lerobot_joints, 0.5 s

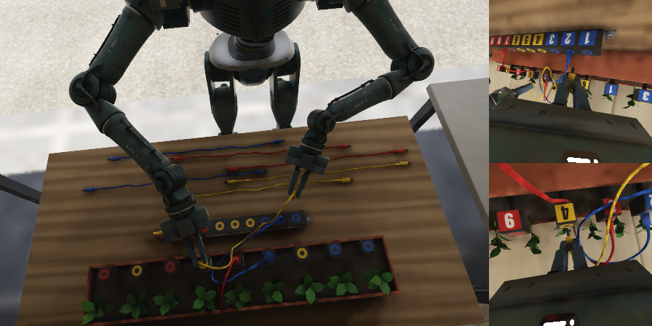R joints 66 43 -81 85 26 -33 56, 678 -196 995, 84 22 -50, -25 97 0, 11. L joints 47 42 -77 112 4 -46 63, 517 69 945, 76 -41 -50, 47 88 0, 11. Torso joints 471. Base. Camera 754 -61 1729, -40 0 -92, 9 100 -4
{"right_j1.pos": 65.9, "right_j2.pos": 42.7, "right_j3.pos": -80.7, "right_j4.pos": 84.9, "right_j5.pos": 26.5, "right_j6.pos": -33.3, "right_j7.pos": 55.8, "right_grip.pos": 10, "left_j1.pos": 46.9, "left_j2.pos": 42.3, "left_j3.pos": -77.3, "left_j4.pos": 112.4, "left_j5.pos": 3.9, "left_j6.pos": -45.7, "left_j7.pos": 63.2, "left_grip.pos": 10, "t1.pos": 470.7, "forward.pos": 0.0, "left.pos": 0.0, "turn_left.pos": 0.0}

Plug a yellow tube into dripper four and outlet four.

{"right_j1.pos": 64.6, "right_j2.pos": 41.9, "right_j3.pos": -80.6, "right_j4.pos": 83.3, "right_j5.pos": 25.6, "right_j6.pos": -32.3, "right_j7.pos": 56.0, "right_grip.pos": 0, "left_j1.pos": 46.9, "left_j2.pos": 42.3, "left_j3.pos": -77.3, "left_j4.pos": 112.2, "left_j5.pos": 3.9, "left_j6.pos": -45.6, "left_j7.pos": 63.2, "left_grip.pos": 0, "t1.pos": 470.8, "forward.pos": 0.1, "left.pos": -0.1, "turn_left.pos": 0.0}
